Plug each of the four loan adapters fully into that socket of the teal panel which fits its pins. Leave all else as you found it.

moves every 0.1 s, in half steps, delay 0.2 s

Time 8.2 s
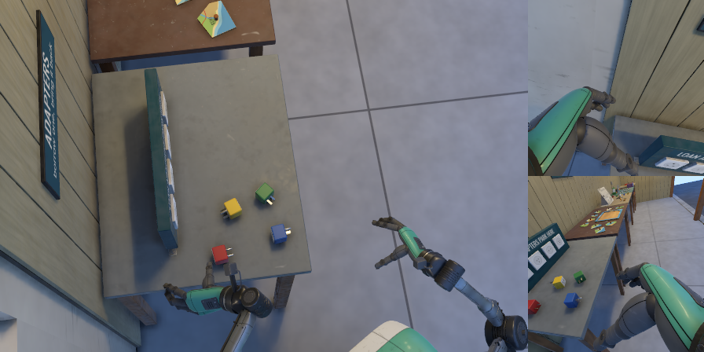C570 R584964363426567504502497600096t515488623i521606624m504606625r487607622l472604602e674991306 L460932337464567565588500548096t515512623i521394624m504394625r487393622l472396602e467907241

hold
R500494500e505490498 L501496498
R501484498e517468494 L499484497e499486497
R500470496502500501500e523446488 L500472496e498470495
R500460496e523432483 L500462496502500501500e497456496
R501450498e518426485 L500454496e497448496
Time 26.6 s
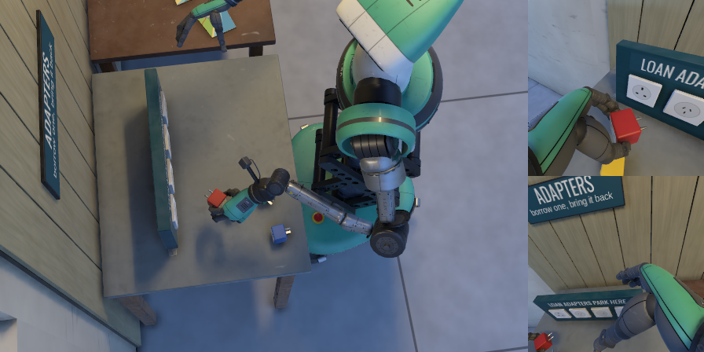C570 R468917489489567427401497513096t515488623i521606624m504606625r487607622l472604602e548925579 L476985401453581535560500580041t515483624i523427625m507427625r490457556l478458551e591956368

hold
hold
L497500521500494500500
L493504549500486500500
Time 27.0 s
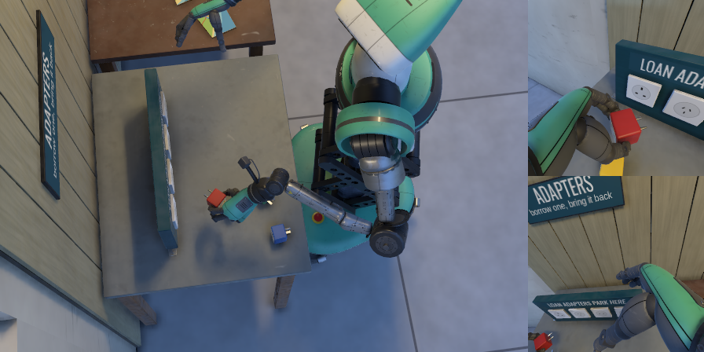C570 R468917489489567427401497513096t515488623i521606624m504606625r487607622l472604602e548925579 L476985401453581535560500580041t515483624i523427625m507427625r490457556l478458551e591956368

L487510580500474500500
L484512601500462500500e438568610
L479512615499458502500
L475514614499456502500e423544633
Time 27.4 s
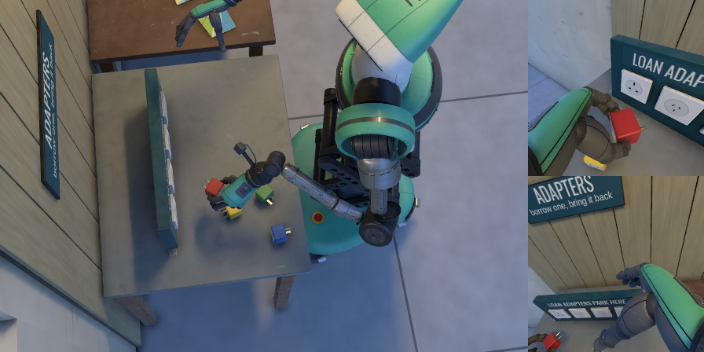C570 R468917489489567427401497513096t515488623i521606624m504606625r487607622l472604602e548924579 L474987416448581526544500590041t515483624i523427625m507427625r490457556l478458551e583967384

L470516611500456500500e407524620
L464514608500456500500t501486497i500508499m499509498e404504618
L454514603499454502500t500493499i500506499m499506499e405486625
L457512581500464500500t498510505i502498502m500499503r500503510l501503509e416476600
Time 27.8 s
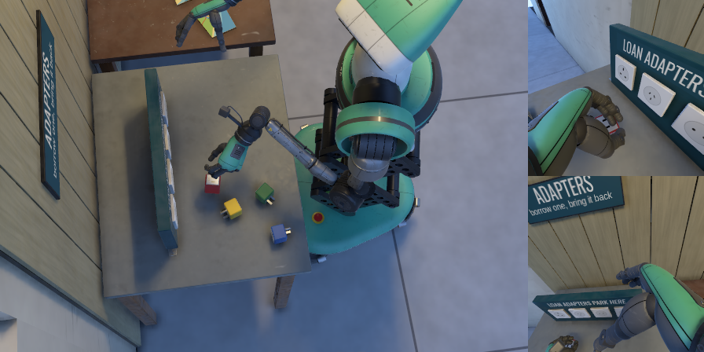C570 R468917489489567427401497513096t515488623i521606624m504606625r487607622l472604602e548925579 L468990439442581507513501599006t517460620i522439623m506439622r490457556l478458551e565973411

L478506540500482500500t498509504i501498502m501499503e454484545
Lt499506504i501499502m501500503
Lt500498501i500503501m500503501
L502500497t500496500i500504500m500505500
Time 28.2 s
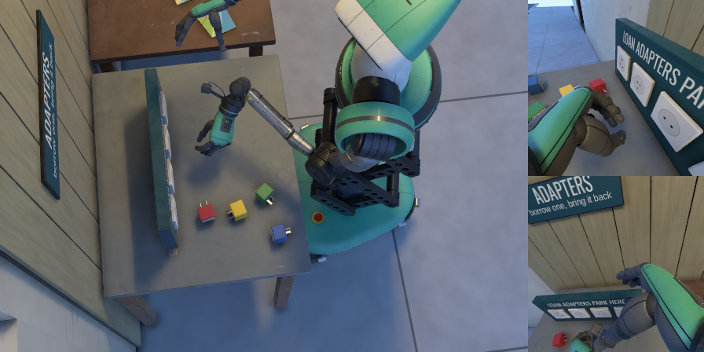C570 R468917489489567427401497513096t515488623i521606624m504606625r487607622l472604602e548925579 L462992450441580496496501600012t515467624i523439625m507440625r490460566l479462559e554970424

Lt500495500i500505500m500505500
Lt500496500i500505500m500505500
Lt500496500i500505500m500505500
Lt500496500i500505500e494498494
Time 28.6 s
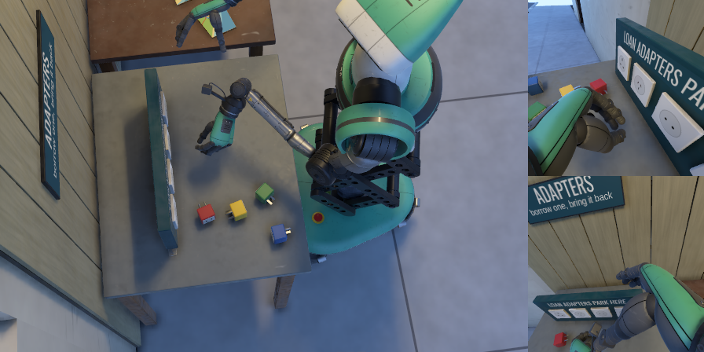C570 R468917489489567427401497513096t515488623i521606624m504606625r487607622l472604602e548925579 L462992450441580497496501600002t515462624i524445626m506446625r490460566l479461560e554970424

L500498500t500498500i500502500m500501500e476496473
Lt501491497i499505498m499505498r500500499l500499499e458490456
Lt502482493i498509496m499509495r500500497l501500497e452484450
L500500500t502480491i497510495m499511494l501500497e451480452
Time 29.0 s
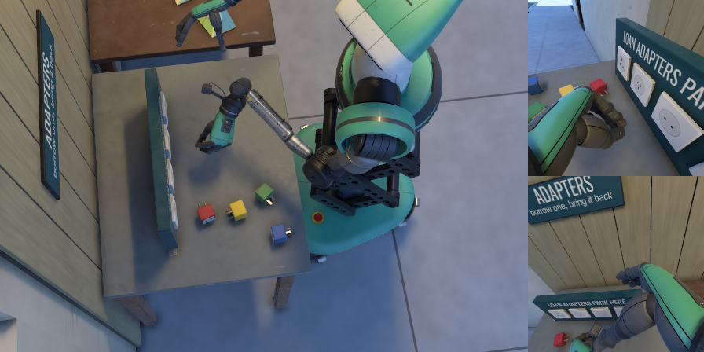C570 R468917489489567427401497513096t515488623i521606624m504606625r487607622l472604602e548925579 L462992450440580497496501600000t515459624i524449625m506449625r490460566l479461560e549969419

L502500497503508499500t502486494i498505498m500505497e468484450
L507496492509522500500t500508501i502487502m500486502r500500501l500500501
L513494485513544498500t499533502i504469502m502466502r500500502
L526494473512566495500t499542501i501464500m500465501l500500502e546494372
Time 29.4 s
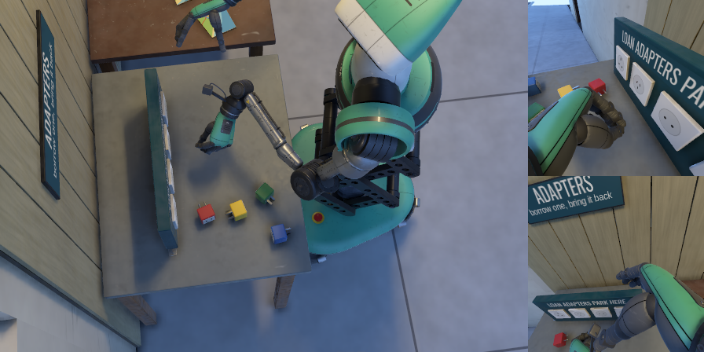C570 R468917489489567427401497513096t515488623i521606624m504606625r487607622l472604602e548924579 L462991449440580503503498600000t516456623i523447625m507448625r490460563l479461557e543966408

L540490465504580489500i500471499m499471499r500500502e545472351
L548490463489586478500t500516499i498486498l500500501e532452357
L552490465474580469500e511442390
L555494467458568460500t500501500e486448430
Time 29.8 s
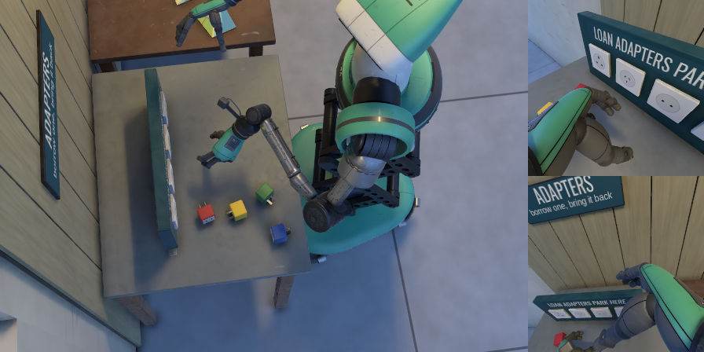C570 R468917489489567427401497513096t515488623i521606624m504606625r487607622l472604602e548925579 L471990444459585533554494584071t515496624i525410626m506411626r490460566l479461559e551961380

L556496470445552455500e466464474
L557502472438534451500e451486514
L545502477445518460500
L527502485465504473500
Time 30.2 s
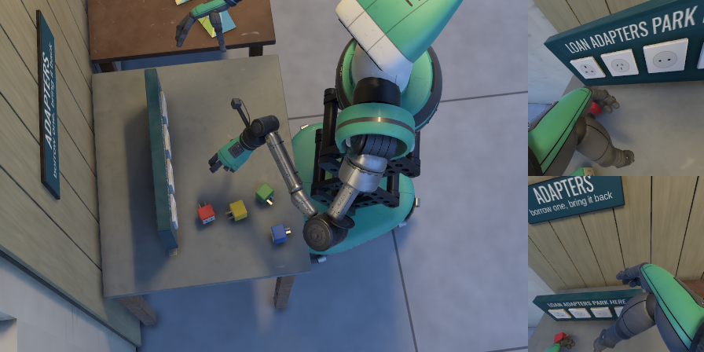C570 R468917489489567427401497513096t515488623i521606624m504606625r487607622l472604602e548924579 L484990436497600508581498558073t515497624i524409625m506409625r490460566l478461559e546953372

L514500503481500485500e459486516
L510502510487502490500e422436493
L508504493486498492500e408402480
L509504480485492489500e430414490
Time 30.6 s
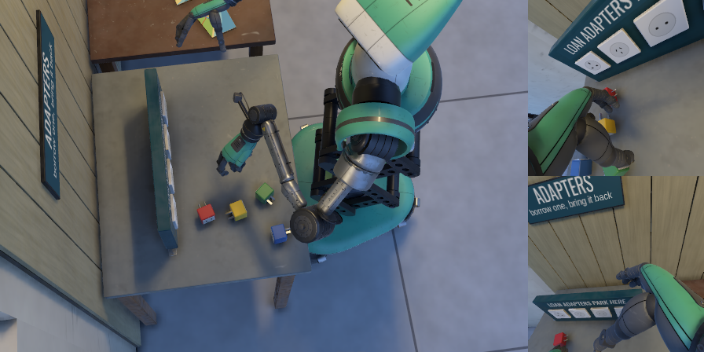C570 R468917489489567427401497513096t515488623i521606624m504606625r487607622l472604602e548925579 L489991435511599489583497555073t515497624i524409625m506409625r490460566l478461559e535948375

L509502484485494489500e451442505
L510502494487496490500e457452515
L512504495485496489500e452446521
L520510488475488479500e433426545
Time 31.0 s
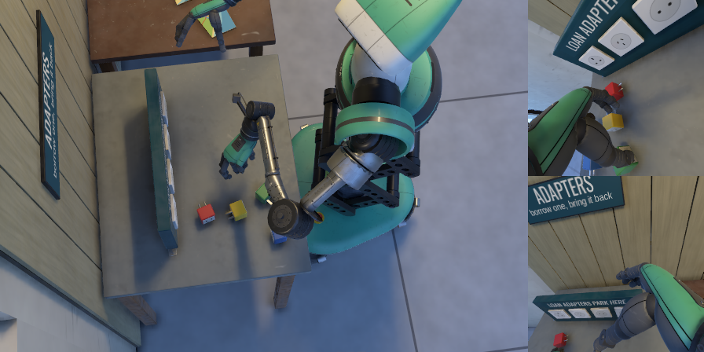C570 R468917489489567427401497513096t515488623i521606624m504606625r487607622l472604602e548925579 L492992432518596479581498559073t515497624i524409625m506409625r490460566l478461559e523933375

L529518482463480472500e426420571
L523520479464478475500e446444571
L519522483474482481500e473478549
L515516490488488489500e490498526
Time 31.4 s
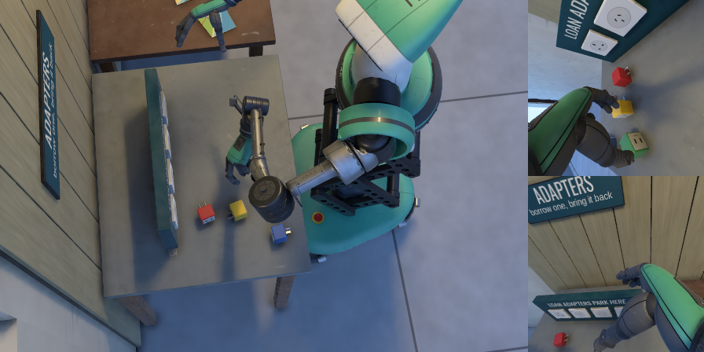C570 R468917489489567427401497513096t515488623i521606624m504606625r487607622l472604602e548925579 L497995428536585462573500568073t515497624i524409625m506409625r490460566l478461559e510919387

hold
hold
hold
L499500502
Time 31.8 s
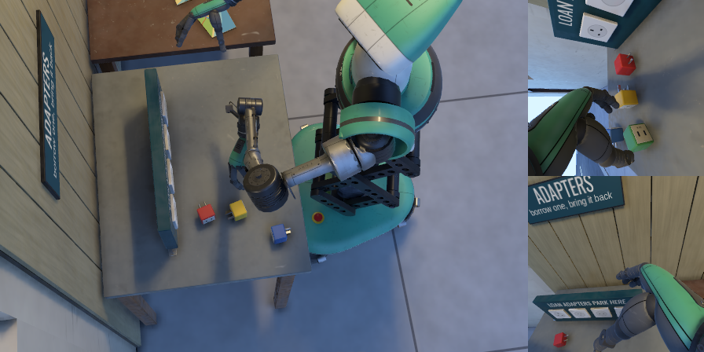C570 R468917489489567427401497513096t515488623i521606624m504606625r487607622l472604602e548924579 L500996426543581459569500572073t515497624i524409625m506409625r490460566l478461559e509919390

hold
L500502500t500499500i500502500m500502500
L508514493t500495500i500506500m500505500e499498502
L518528485e496494503
L522538478t500495500i500505500m500505500e495490504
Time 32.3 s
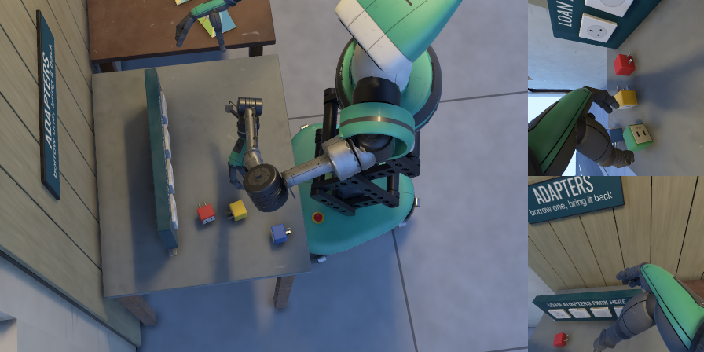C570 R468917489489567427401497513096t515488623i521606624m504606625r487607622l472604602e548924579 L500997427543581459569500572072t515497624i524410625m506410625r490460566l478461559e509919390

L526546473t500496500i500505500m500505500e497496505
L525544475t500496500i500505500m500505500e502506501
L523540479t500496500i500505500m500505500
L516528484t500496500i500505500m500505500
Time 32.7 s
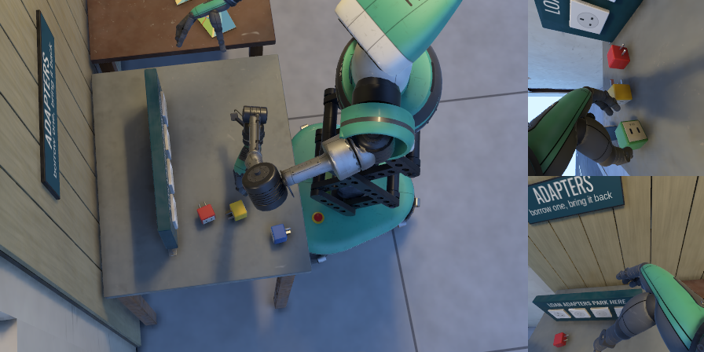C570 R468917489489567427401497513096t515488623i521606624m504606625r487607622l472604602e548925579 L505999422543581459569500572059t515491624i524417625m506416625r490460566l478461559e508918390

L510518490t500496500i500505500m500505500
L505508496t500496500i500505500m500505500
Lt500496500i500505500m500505500
Lt500496500i500505500m500505500
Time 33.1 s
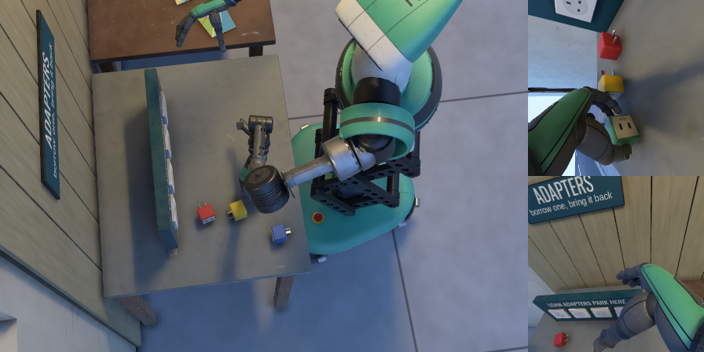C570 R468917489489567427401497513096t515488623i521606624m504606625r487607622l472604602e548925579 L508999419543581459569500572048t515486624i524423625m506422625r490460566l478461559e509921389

Lt500501500i499500500m500505500
Lt500498500i500501500m500501500
Lt501489498i499504499m500503498r500500498l500499499
Lt501480496i499509498m500507497r500500497l501500497
Lt502477496i499511498m500510497l501499497
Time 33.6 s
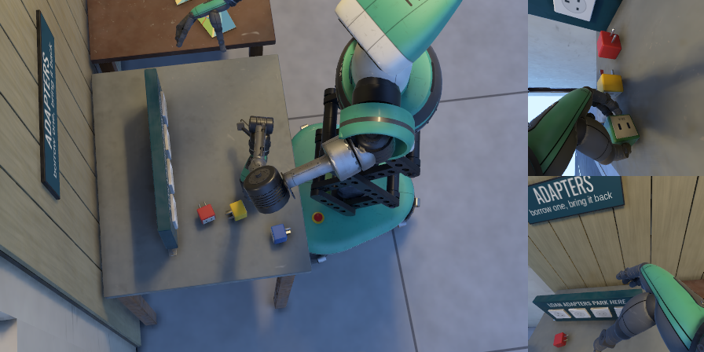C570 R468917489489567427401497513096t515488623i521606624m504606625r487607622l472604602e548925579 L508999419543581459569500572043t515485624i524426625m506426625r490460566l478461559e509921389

Lt501479496r500500497
Lt501479496i499512498m500511497r500500497l501499498
Ll500500498
Lr500500497l500500498
L500498500
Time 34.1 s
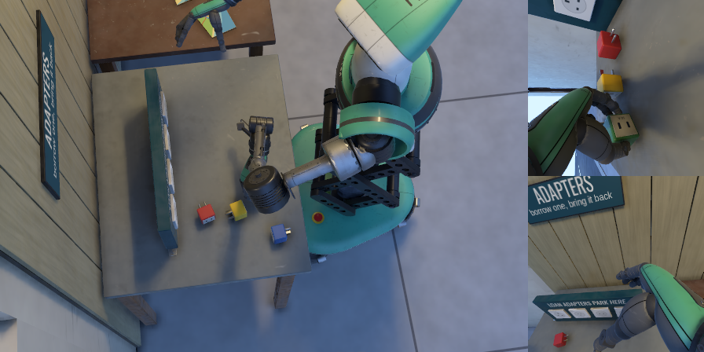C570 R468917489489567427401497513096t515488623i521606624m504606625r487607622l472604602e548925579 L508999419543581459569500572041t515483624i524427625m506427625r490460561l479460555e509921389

L495480502498500499500r500499497l500499498
L485458506498504495500
L471450511498526476500
L458454518494552453500r500499498l500499498
L452466521491564442500e480464539
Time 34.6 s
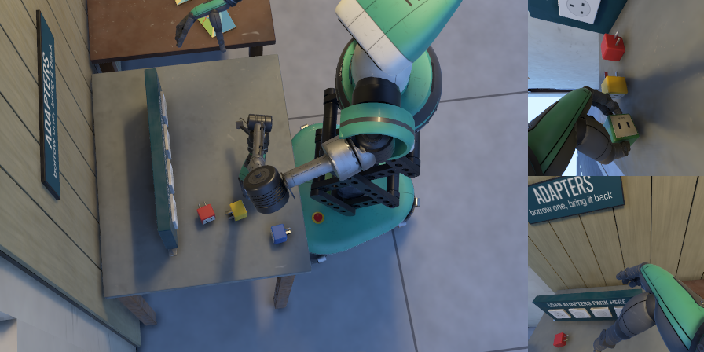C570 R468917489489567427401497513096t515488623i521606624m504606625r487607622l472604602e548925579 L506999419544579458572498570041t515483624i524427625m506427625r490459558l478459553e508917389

L451476523489568439500e481470547
L452484521487568438500r500499499e484480549
L453490519484568438500e487488548
L451492518483568440500e490490551
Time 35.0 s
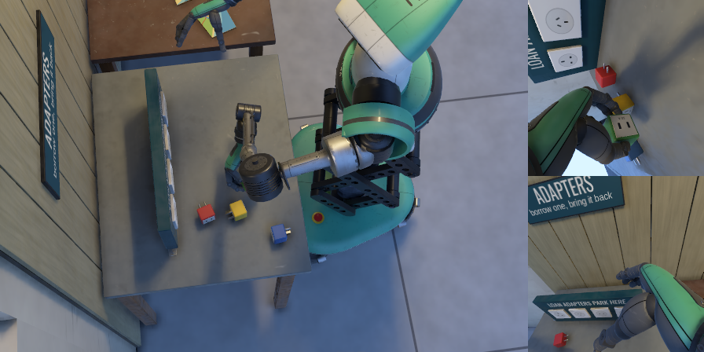C570 R468917489489567427401497513096t515488623i521606624m504606625r487607622l472604602e548925579 L495998423546555431589467532041t515483624i524427625m506427625r490459556l478458551e505911398

L452494517481568439500
L452494517479568440500
L453498515477566439500
L451498514474566440500e501520526
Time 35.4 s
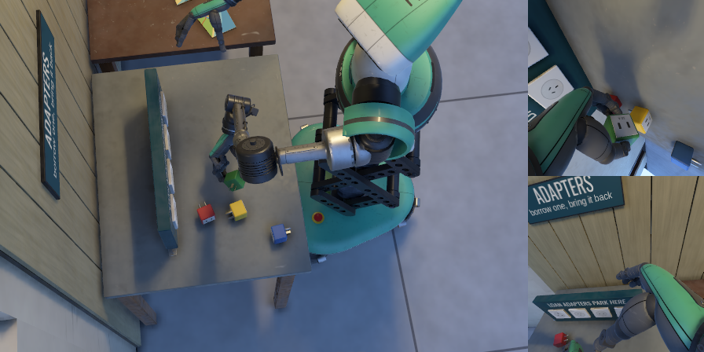C570 R468917489489567427401497513096t515488623i521606624m504606625r487607622l472604602e548924579 L484996426524528407572431498041t515483624i524427625m506427625r490458556l478458551e503909409

L450498511471566440500e505532512
L447498509470564439500e507538504
L442498506469562441500e508536502
L443500500474550453500e506528501
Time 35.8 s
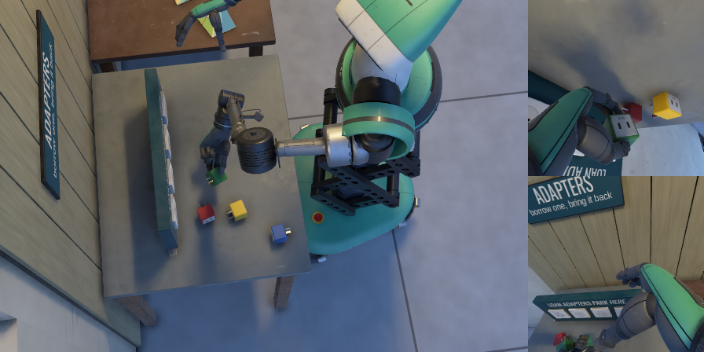C570 R468917489489567427401497513096t515488623i521606624m504606625r487607622l472604602e548925579 L472995429483506402532406489041t515483624i524427625m506427625r490458556l478458551e504915413

L448498498483534470500e504518500
L467498498491516483500e503512499
L487498499
L500500500500502500500
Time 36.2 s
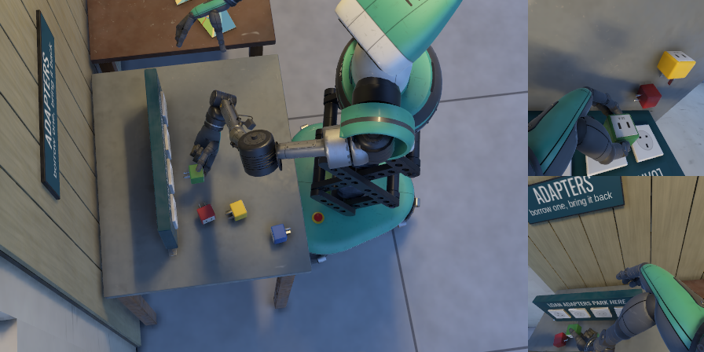C570 R468917489489567427401497513096t515488623i521606624m504606625r487607622l472604602e548925579 L459995429454500411500400500041t515483624i524427625m506427625r490458556l478458551e505920413

hold
hold
Lt503478495r499499500
L497498498
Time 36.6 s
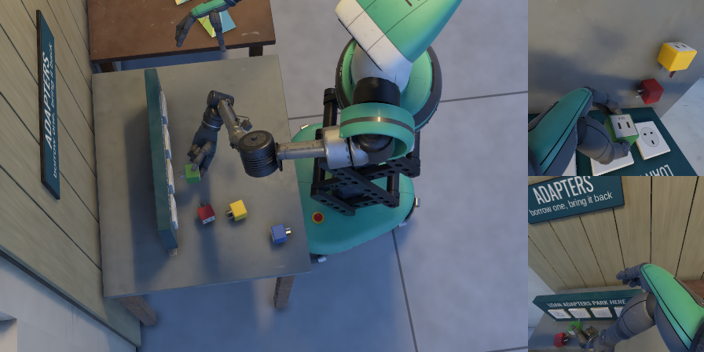C570 R468917489489567427401497513096t515488623i521606624m504606625r487607622l472604602e548925579 L458995429453500412499400500041t515483624i524427625m506427625r490458556l478458551e505920413

L492498498502500501500
L489500499
L489500499502500501500
L491500500503502502500
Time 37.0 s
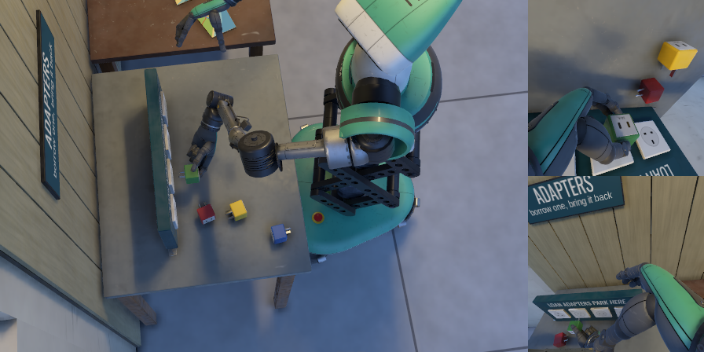C570 R468917489489567427401497513096t515488623i521606624m504606625r487607622l472604602e548925579 L457994429453500412500400500041t516482624i524427625m506427625r489457556l478458551e505920413

L490498497
L490498497
L489500499
L490500501
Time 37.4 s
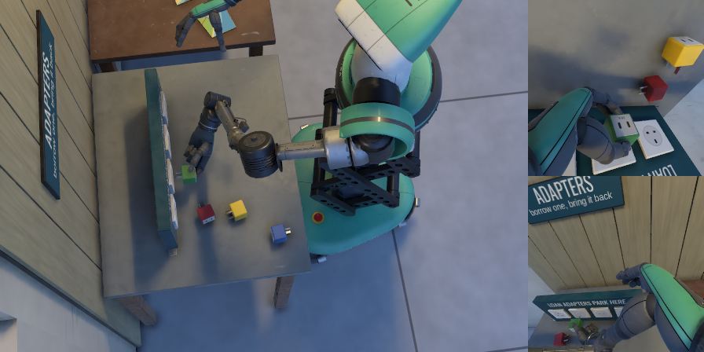C570 R468917489489567427401497513096t515488623i521606624m504606625r487607622l472604602e548925579 L455995428452501412501400498041t516482624i524427625m506427625r489457556l478458551e505920413

L488500500t501479495
L489498499e504510497
L489498499e505514496
hold
